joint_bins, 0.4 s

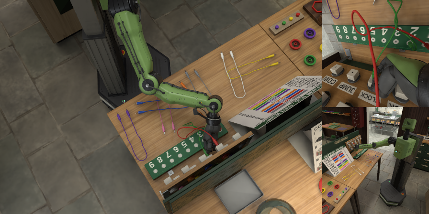R joints 17 56 65 -82 -103, 366 -764 954, -11 -99 1, -6 0 -100, 0, tips 18 36 106, 18 57 108, 7 45 63, -10 44 56. Torso joints 692. Base. Camera 224 -1132 2512, -2 36 -93, 100 -8 -6

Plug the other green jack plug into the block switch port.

135 118 166 93 126 22 128 121 129 127 135 129 128 127 133 128 127 132 128 128 128 128
